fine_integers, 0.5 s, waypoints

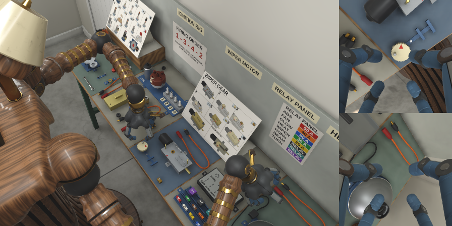R 667 -583 219, 50 -29 -82, -4 -95 31, 70, tips 0 -44 178, 45 0 179, 0 45 179, -45 0 179. L 437 8 137, 0 0 -100, 8 -100 0, 70, tips 0 45 179, 45 0 179, 0 -45 179, -45 0 179. Base. Camera 76 -760 1338, 35 51 -78, 81 -58 -1
66738,-58300,21941,27282,644,7369,6985,0,-4450,17847,4495,2,17881,1,4495,17882,-4493,3,17881,43742,764,13660,31365,1258,40,7002,0,4499,17878,4465,0,17899,-1,-4464,17898,-4465,-1,17899,0,0,0

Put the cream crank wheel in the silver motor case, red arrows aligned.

66696,-58317,21889,27285,644,7373,6971,0,-4446,17852,4510,2,17836,1,4509,17837,-4507,3,17835,43765,918,10085,31366,1260,36,3725,0,2755,17887,2645,0,17922,0,-2663,17917,-2644,-1,17922,2,-5,1
